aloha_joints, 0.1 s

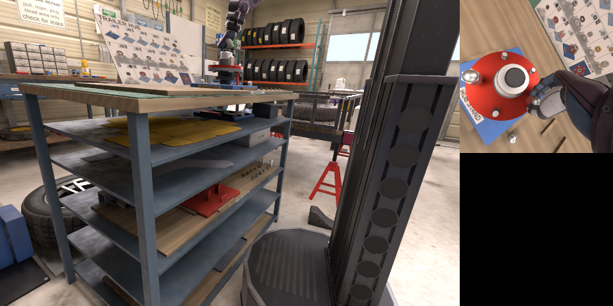R joints 78 51 -119 98 59 -44 58, 443 -225 982, -37 -4 -93, 92 10 -38, 16, tips 13 26 104, 20 53 105, 5 56 105, -9 34 53, -18 33 48. Torso joints 893. Base. Camera 131 707 891, 28 -91 -30, -95 -31 5
[1.361, 0.892, -2.081, 1.702, 1.029, -0.773, 1.005, 0.20, 0.013, 0.026, 0.104, 0.020, 0.053, 0.105, 0.005, 0.056, 0.105, -0.009, 0.034, 0.053, -0.018, 0.033, 0.048, 0.893, 0.000, 0.000, 0.000]

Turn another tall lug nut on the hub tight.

[1.282, 0.902, -1.965, 1.733, 0.937, -0.978, 1.563, 0.01, 0.013, 0.037, 0.101, 0.019, 0.049, 0.103, 0.005, 0.049, 0.103, -0.009, 0.034, 0.051, -0.017, 0.033, 0.046, 0.893, 0.000, 0.000, 0.000]
